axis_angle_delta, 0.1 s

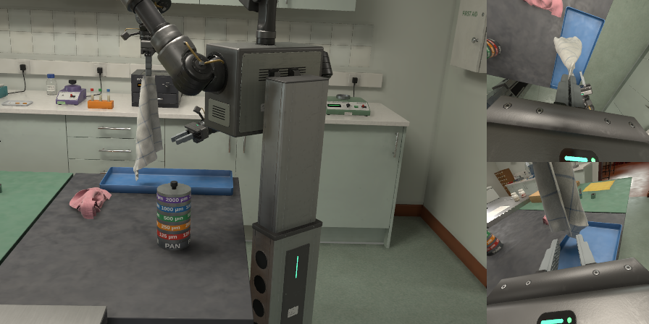R 500 66 186, 4 96 -28, 100 -5 0, 32. L 491 192 465, 1 0 -100, 85 -53 0, 2. Base. Camera -1247 1080 743, 75 -59 -30, -60 -80 5

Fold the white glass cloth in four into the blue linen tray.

right position: 0.0 0.0 0.0
left position: 0.0 0.0 0.0; gripper: 0.0
base: 0.0 0.0 0.0
